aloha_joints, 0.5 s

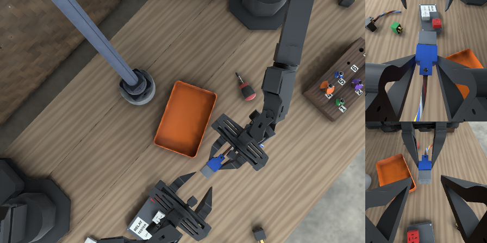R joints 44 6 108 56 44 96, 313 -60 963, -4 76 -65, 100 5 0, 49. L joints 52 15 103 52 35 106, 307 9 921, 0 -72 -69, -100 -1 2, 29. Camera 244 -32 1678, -9 6 -99, 70 72 -2
[0.902, 0.262, 1.795, 0.911, 0.606, 1.848, 0.44, 0.772, 0.113, 1.884, 0.983, 0.764, 1.680, 0.74]

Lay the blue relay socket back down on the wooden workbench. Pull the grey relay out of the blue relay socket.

[0.902, 0.262, 1.795, 0.911, 0.605, 1.848, 0.29, 0.817, 0.202, 1.916, 1.141, 0.637, 1.563, 0.58]
